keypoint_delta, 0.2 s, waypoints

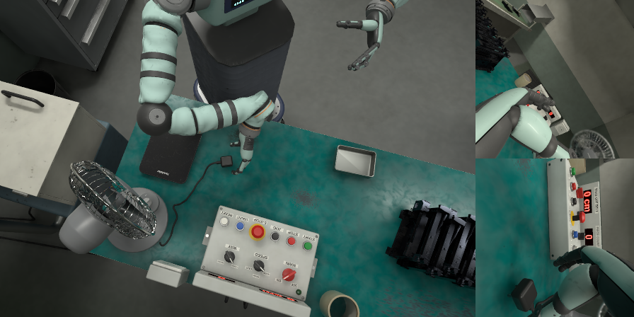R -20 999 276, -54 84 -7, 14 1 -99, 78, tips 13 -6 105, 18 85 105, 4 85 105. L 247 653 450, -92 -11 -38, -33 -30 90, 81, tips 13 10 103, 18 -89 104, 3 -89 105. Camera 1082, -1 96 26, 100 1 0

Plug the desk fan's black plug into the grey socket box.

R500499501t500501500i500500500m500500500 L500500500500500501500499501
